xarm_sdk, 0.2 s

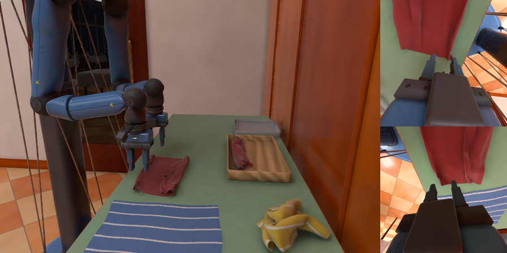R 292 -240 79, 0 -1 -100, 100 0 0, 38. L 293 -8 79, 0 0 -100, -100 1 0, 38. Base. Camera 568 -1043 468, -12 95 -29, 99 13 -1
right.set_servo_cartesian([292.4, -240.4, 79.4, -180.0, 0.3, 89.8])
right.set_gripper_position(342)
left.set_servo_cartesian([293.1, -8.4, 79.4, -180.0, 0.1, -90.4])
left.set_gripper_position(345)
base.move(0.0, 0.0, 0.0)

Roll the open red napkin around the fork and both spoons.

right.set_servo_cartesian([290.7, -241.4, 73.1, -180.0, 0.3, 89.8])
left.set_servo_cartesian([289.4, -6.5, 74.2, -180.0, 0.1, -90.4])
